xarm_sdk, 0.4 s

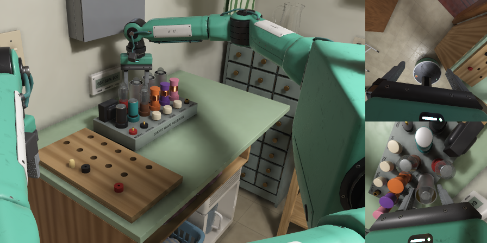R 619 -641 1027, -1 1 -100, 96 29 -1, 59. L 622 135 1165, 0 0 -100, 0 -100 0, 110. Base. Camera 310 555 1572, 9 -87 -49, -99 -14 6
right.set_servo_cartesian([618.8, -641.3, 1026.7, -179.6, -0.5, 106.9])
right.set_gripper_position(457)
left.set_servo_cartesian([622.3, 135.0, 1164.8, -179.9, 0.1, 0.0])
left.set_gripper_position(850)
base.move(0.0, 0.0, 0.0)

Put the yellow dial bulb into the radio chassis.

right.set_servo_cartesian([619.8, -637.5, 1078.9, -179.6, -0.4, 106.9])
left.set_servo_cartesian([622.4, 135.2, 1164.8, -180.0, 0.0, 0.0])
